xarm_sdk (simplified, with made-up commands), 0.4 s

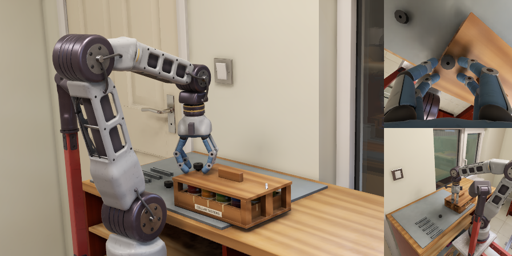R 560 55 109, 0 0 -100, 67 -75 0, 37, tips 18 -27 146, 18 27 146, -18 26 146, -18 -26 147. Base. Camera -418 -1314 601, 56 80 -22, 81 -59 -5
arm.set_servo_cartesian([559.5, 55.0, 109.3, 180.0, -0.1, 41.8])
arm.set_gripper_position(250)
arm.move_thumb(18.4, -26.6, 146.1)
arm.move_index(18.4, 26.6, 146.3)
arm.move_middle(-18.4, 25.7, 146.2)
arm.move_ring(-18.4, -25.6, 146.5)
base.move(0.0, 0.0, 0.0)

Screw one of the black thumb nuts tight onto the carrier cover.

arm.set_servo_cartesian([574.8, 48.4, 109.8, 180.0, 0.0, 93.8])
arm.set_gripper_position(249)
arm.move_thumb(18.4, -26.4, 146.1)
arm.move_index(18.4, 26.4, 146.3)
arm.move_middle(-18.4, 26.0, 146.2)
arm.move_ring(-18.4, -26.3, 146.4)
base.move(0.2, 0.0, 0.0)
